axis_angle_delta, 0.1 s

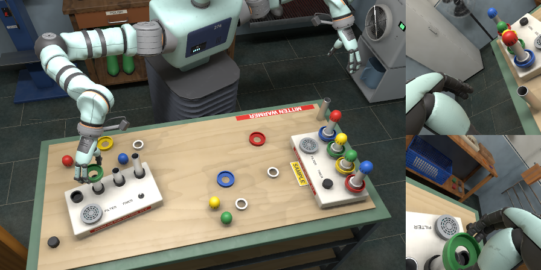R 432 -577 1005, 1 -6 -100, 58 -81 5, 49, tips 12 7 105, 20 68 106, 6 68 105. L 513 269 1072, 0 0 -100, -100 0 0, 81, tips 13 10 103, 18 -89 104, 3 -90 105. Base. Camera 1020 -585 1806, -52 33 -79, 53 85 0

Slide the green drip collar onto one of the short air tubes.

right position: 0.0 -0.2 -0.6; rotation: -0.43 0.44 -0.79 0.7; gripper: 3.4; thumb: 0.1 1.5 -0.1; index: -0.1 -0.8 -0.1; middle: 0.0 -0.6 -0.1
left position: 0.1 0.0 0.0
base: 0.0 0.0 0.0
